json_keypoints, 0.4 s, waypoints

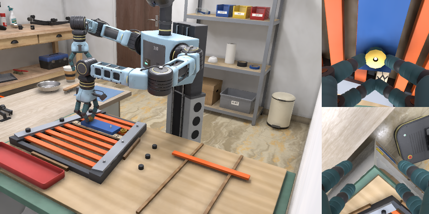R 401 -242 197, 0 0 -100, -94 34 0, 60, tips 19 -38 131, 19 38 131, -19 37 131, -19 -38 131. L 509 86 72, 5 -8 -100, 84 54 0, 19, tips 18 18 129, 19 -18 130, -19 -5 125, -19 4 125. Base. Camera 902 1178 587, -54 -75 -38, -82 57 4
{"right": {"points": [401.2, -242.2, 317.4, 438.8, -255.4, 197.4, 363.7, -228.3, 197.4], "thumb": [18.8, -38.2, 131.5], "index": [18.6, 37.8, 130.9], "middle": [-18.6, 37.4, 131.4], "ring": [-18.6, -37.7, 131.3]}, "left": {"points": [503.2, 96.3, 191.7, 525.4, 97.1, 72.2, 492.4, 75.9, 72.3], "thumb": [17.8, 17.8, 129.1], "index": [18.6, -17.6, 130.3], "middle": [-18.6, -4.9, 125.1], "ring": [-18.6, 4.1, 125.2]}, "base": [0.0, 0.0, 0.000]}

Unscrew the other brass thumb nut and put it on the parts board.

{"right": {"points": [400.3, -241.5, 317.8, 438.1, -254.9, 197.9, 363.0, -227.8, 197.7], "thumb": [18.8, -38.4, 131.5], "index": [18.6, 37.6, 131.6], "middle": [-18.6, 37.8, 131.4], "ring": [-18.6, -38.0, 131.3]}, "left": {"points": [503.9, 104.0, 193.1, 514.7, 117.5, 73.7, 516.3, 93.1, 73.6], "thumb": [18.8, -18.3, 105.1], "index": [18.6, 32.3, 81.5], "middle": [-18.6, 30.8, 89.2], "ring": [-18.6, -31.6, 89.3]}}
